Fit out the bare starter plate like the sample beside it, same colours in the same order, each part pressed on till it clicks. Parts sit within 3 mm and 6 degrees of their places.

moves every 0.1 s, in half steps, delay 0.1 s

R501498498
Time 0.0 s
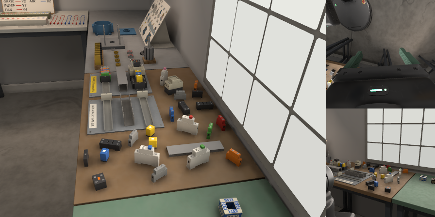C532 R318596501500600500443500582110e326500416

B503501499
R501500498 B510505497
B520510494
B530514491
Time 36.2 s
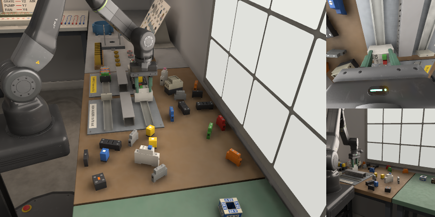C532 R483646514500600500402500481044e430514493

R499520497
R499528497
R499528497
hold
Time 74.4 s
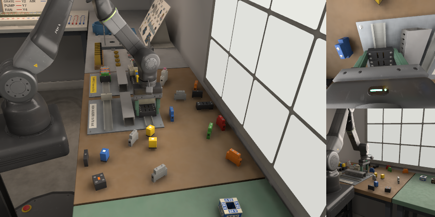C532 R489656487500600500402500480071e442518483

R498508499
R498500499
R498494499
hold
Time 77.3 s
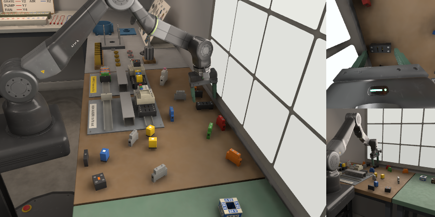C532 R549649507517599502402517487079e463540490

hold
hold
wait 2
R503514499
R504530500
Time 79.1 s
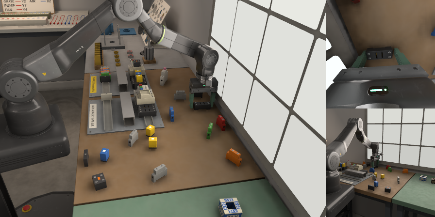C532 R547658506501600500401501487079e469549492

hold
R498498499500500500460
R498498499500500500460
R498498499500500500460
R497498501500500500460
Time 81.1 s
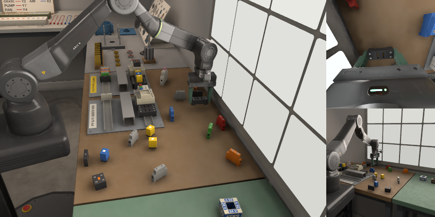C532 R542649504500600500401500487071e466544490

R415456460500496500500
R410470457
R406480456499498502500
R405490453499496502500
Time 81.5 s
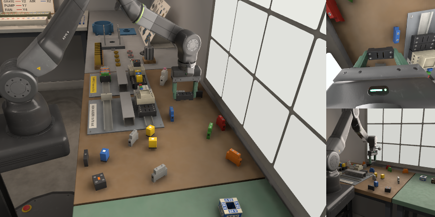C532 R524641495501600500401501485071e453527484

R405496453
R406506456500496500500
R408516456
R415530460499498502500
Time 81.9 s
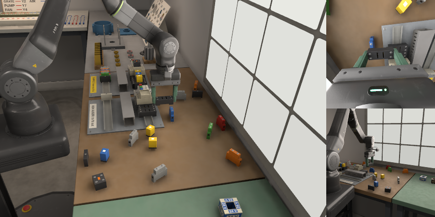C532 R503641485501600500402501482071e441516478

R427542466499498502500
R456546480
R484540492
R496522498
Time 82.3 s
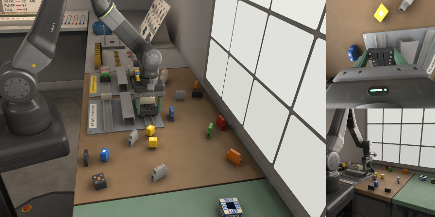C532 R490650479500600500402500481071e439514477

R498506499
hold
hold
R497504505
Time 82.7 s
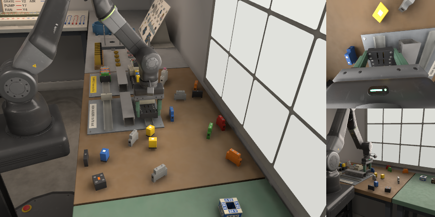C532 R490652479500600500402500481071e441516478

R497512510500498500500
R497514505
R499512502
R498514499
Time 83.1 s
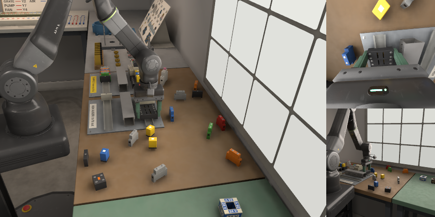C532 R490655480500600500402500480071e442517479

R498516499
R498520499
R498528499
hold
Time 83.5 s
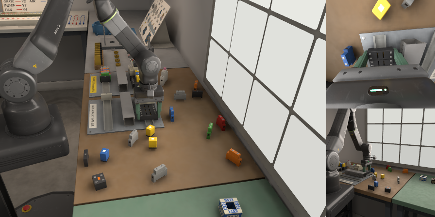C532 R490656480500600500402500480071e443518479

hold
R498516499
R498506499
R498500499
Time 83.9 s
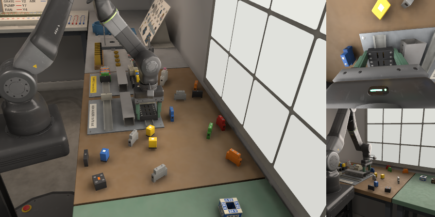C532 R490656480500600500402500480071e443518479

R498494499
R498492499
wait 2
R498492499500500500510
R498492499500500500508
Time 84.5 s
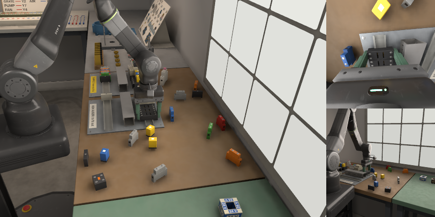C532 R490656480500600500402500480071e443518479

hold
hold
hold
hold
R498492499
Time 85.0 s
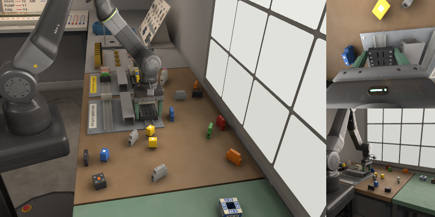C532 R490655480500600500402500480079e442517479

R498474499
R492452494500506500500
R482432482500516500500
R466436461500530500500
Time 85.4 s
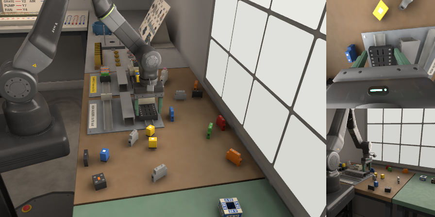C532 R490649480500600500402500482079e438514477

R449460437500546500500
R439482421500558500481
R436494417500562500500
R435502419500562500500
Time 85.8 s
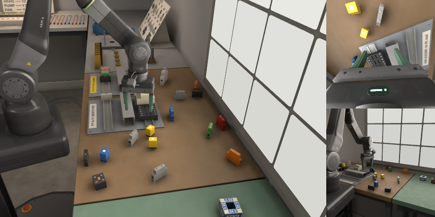C532 R480640467500600500401500515079e426506468

R433506420500562500500
R434508418500562500500
R435510419499562502500
R437514420499562502500
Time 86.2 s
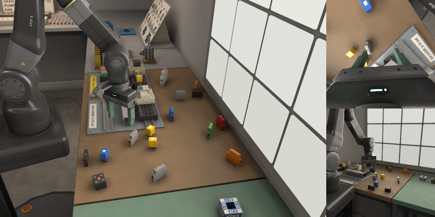C532 R465641449501600501419500559079e419503460

R437516420497562501500
R437518420497560501500
R440520423498558499500
R449522437500548500500
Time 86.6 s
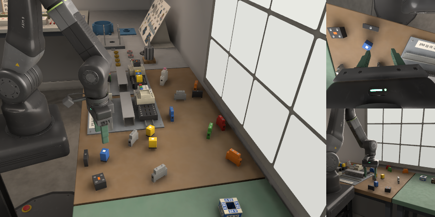C532 R451644431500600500456500590060e418502451

R464520455499534502500
R481514475497520501500
R493506492
hold
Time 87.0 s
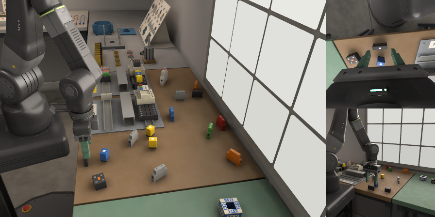C532 R443649420500600500483500598060e420504444

hold
hold
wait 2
R501500503
hold
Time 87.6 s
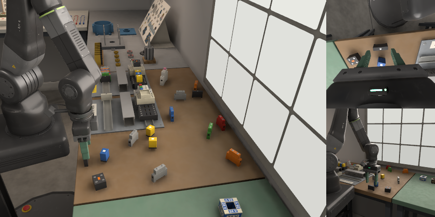C532 R443649420500600500483500599060e420504444

hold
hold
R500522500
R500542500
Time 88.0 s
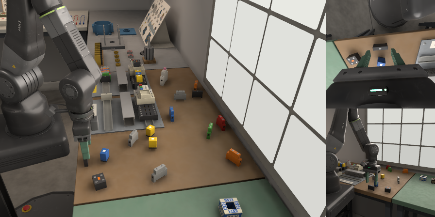C532 R443649420500600500483500599060e421504444

R499538502
R499524502
R497512501
hold
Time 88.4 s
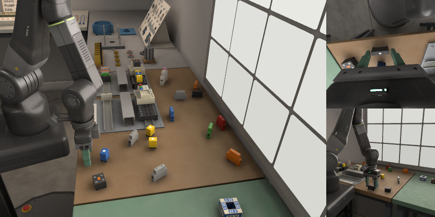C532 R443657420500600500483500599060e431509441

hold
R500498500500500500460
R500498500500500500460
R499500502500500500460
hold
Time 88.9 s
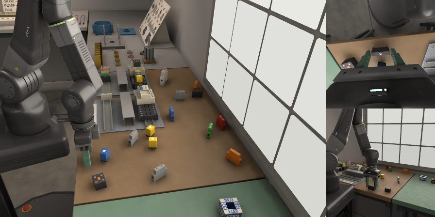C532 R443657420500600500483500599060e431509441

R499500502500500500460
R499500502500500500490
R499500502500500500490
R499500502500500500490
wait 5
R500482500
R504462504500502500500
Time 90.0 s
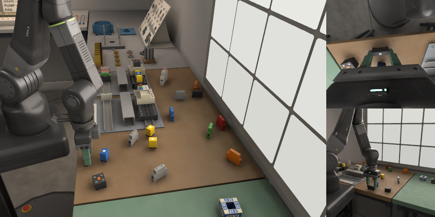C532 R443657420500600500483500599047e432509441

R514444521500516500500
R531434537500530500500
R547442554500544500500
R561458566500554500500
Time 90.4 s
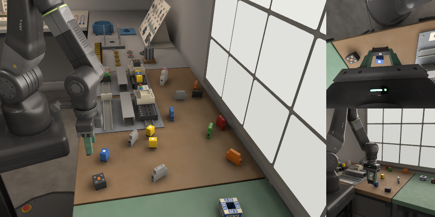C532 R447646424500600499495501600047e418503448

R567472571503560499500
R568482574503562499500
R567492576501562498500
R567498576501562498500
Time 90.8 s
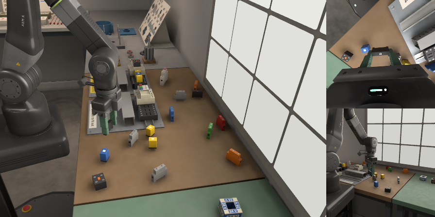C532 R461639439500600500538501592047e415501456

R568504574502564501500
R568510574502564501500
R566516573501562498500
R565522572501562498500
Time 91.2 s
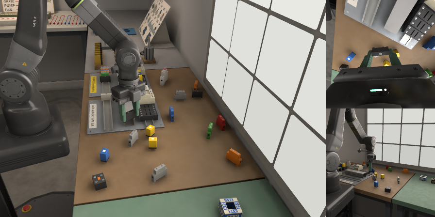C532 R476639456499600499577501564047e424505463

R563532567501558498500
R554540558501550498500
R531542536501532498500
R512538512
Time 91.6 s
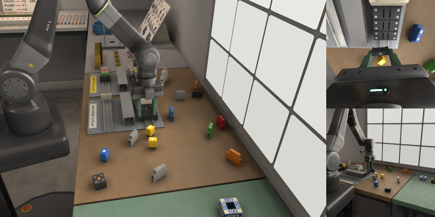C532 R490646471500600499597501525047e437512472

R502520501
R498506499500502500500
hold
hold
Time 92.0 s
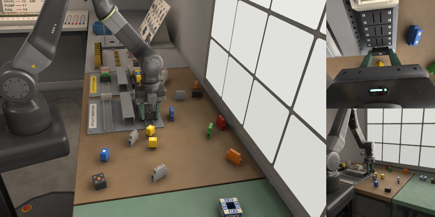C532 R492651472500600500598500520047e441515474

hold
hold
R496498498
R496496498
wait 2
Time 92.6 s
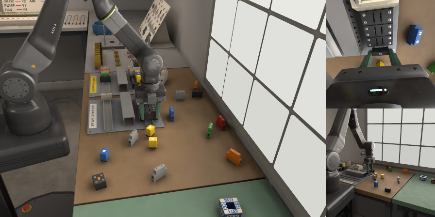C532 R492651472500600500598500519047e441515474

hold
R496506504
R496514509
R496514507
R497512501
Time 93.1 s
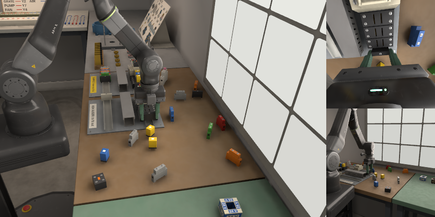C532 R491653473500600499598500519047e442516475

R498514499
R498516499
R496520498
R496526498500500500500
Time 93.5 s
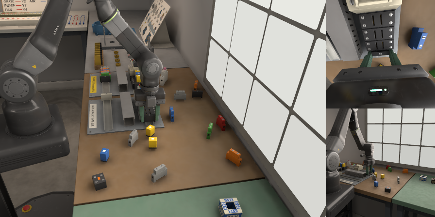C532 R491655474500600500598500519047e444517476

hold
hold
R496516498
R496506498
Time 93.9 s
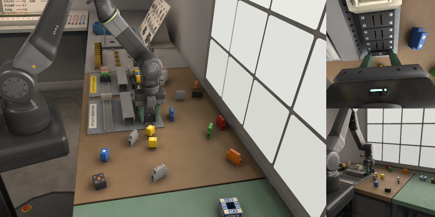C532 R491655474500600500598500519047e444517475

R496500498
R496494498
hold
hold
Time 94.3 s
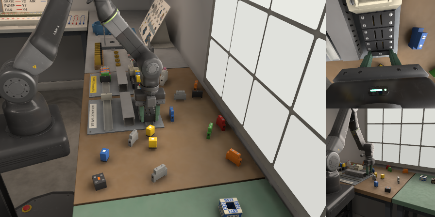C532 R491655474500600500598500519047e443517475

R496492498500500500510
R496492498500498500508
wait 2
R500490500
R500478500
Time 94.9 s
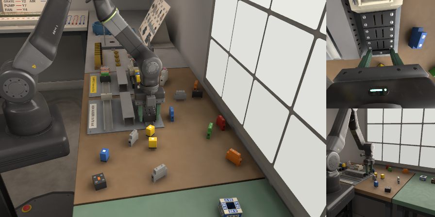C532 R491654473500600500598500520055e443516475

R499456497
R498434490500502500500
R503438468500506500500
R506466434500510500500
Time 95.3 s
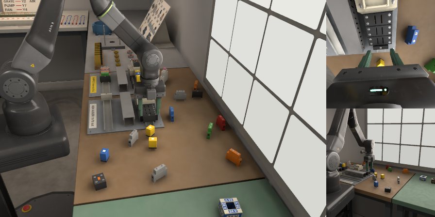C532 R491645473500600500598500520055e436512472

R508494412500514500500
R510510407500514500500
R510520409500512500485
R509524415498512499500
